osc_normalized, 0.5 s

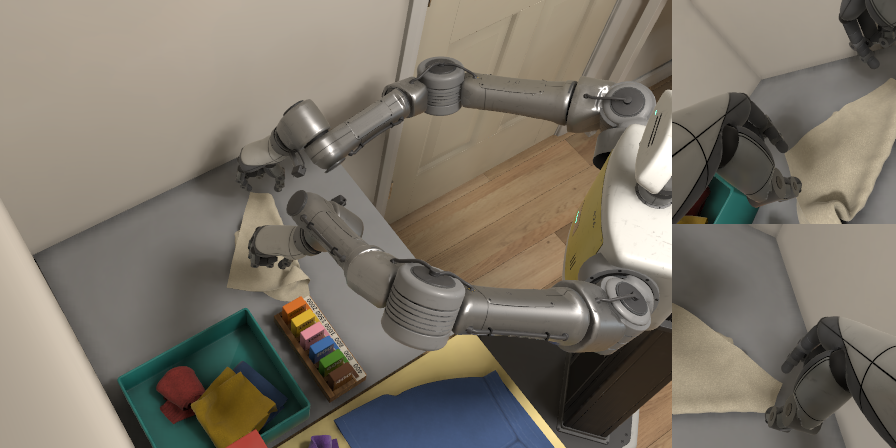R 784 2 66, -11 -2 -99, 98 17 -12, 29, tips 13 19 134, 16 83 135, 7 47 80, -11 44 71. L 710 179 87, 11 2 -99, -99 -9 -11, 20, tips 14 -25 134, 17 -76 135, 7 -47 80, -11 -44 71. Base. Camera 452 919 1504, 9 -52 -85, -96 -26 6

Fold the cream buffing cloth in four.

[-0.002, -0.004, -0.028, 0.000, 0.000, 0.000, 0.44, 0.000, 0.000, 0.000, 0.001, -0.007, 0.001, 0.000, 0.000, 0.000, 0.000, 0.000, 0.000, 0.247, 0.073, -0.133, -0.012, 0.128, -0.048, 0.48, -0.003, 0.039, 0.000, 0.000, -0.041, 0.000, 0.000, 0.000, 0.000, 0.000, 0.000, 0.000, 0.000, 0.000, 0.000]
